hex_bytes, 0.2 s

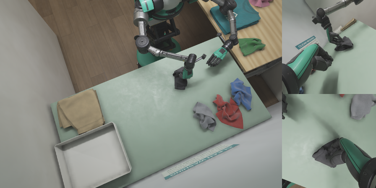R 294 1149 515, -24 84 49, 37 55 -75, 1, tips 16 41 123, 18 58 126, 4 56 125, -12 51 122, -28 52 110. L 475 1129 574, -41 83 -39, 60 56 57, 0, tips 12 -43 122, 22 -50 126, 3 -51 125, -12 -50 122, -27 -53 109. Base. Camera 1206, -2 96 29, 100 2 0

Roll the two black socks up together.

7FE83881282780C811FFF800800800800800800800800800800800800800800800800800800800800800FFF800800800800800800800800800800800800800800800800800800
